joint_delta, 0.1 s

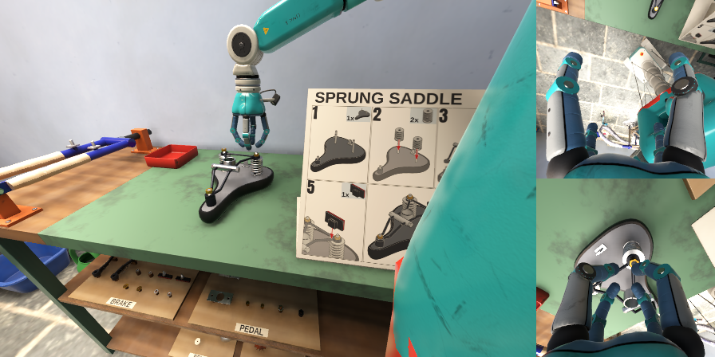R joints 90 72 -104 91 -75 65 87, 488 -395 127, 0 1 -100, -56 83 0, 27, tips 0 -20 123, 20 0 123, 0 20 123, -20 0 123. L joints 134 21 -82 43 -51 113 -32, 420 -9 525, 0 0 -100, 0 -100 0, 126, tips 0 73 123, 73 0 123, 0 -73 123, -73 0 123. Torso joints 516. Base. Head -49 29. Camera 136 -68 277, 58 -66 -48, -75 -66 0

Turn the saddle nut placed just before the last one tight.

R499483507475508508209501t500500500i500500500m500500500r501500500 L501498500495500502498500 T499 B500500500
